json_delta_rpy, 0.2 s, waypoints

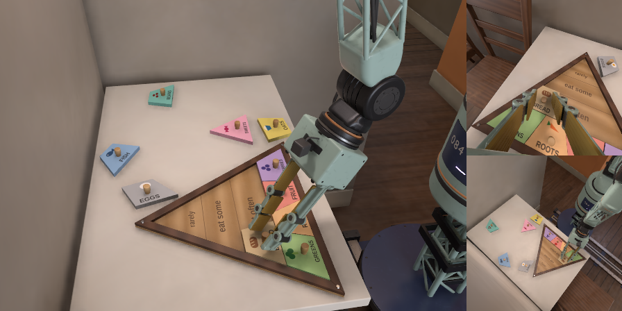R 646 154 52, 51 15 -85, 29 -96 0, 44. Camera 787 665 698, -11 -75 -65, -99 14 0

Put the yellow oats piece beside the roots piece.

{"arm": {"position": {"x": 1.4, "y": -4.2, "z": 20.0}}}
